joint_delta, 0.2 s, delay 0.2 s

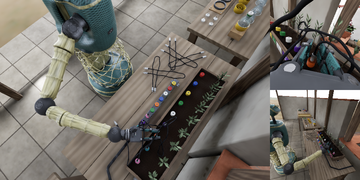R joints 52 70 126 93 149 19 -72, 899 -444 141, 80 59 -8, 59 -81 0, 26. Torso joints 522. Camera 931 -605 1100, -28 30 -91, 81 59 -5

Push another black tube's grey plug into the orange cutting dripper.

R431488589505557503431500
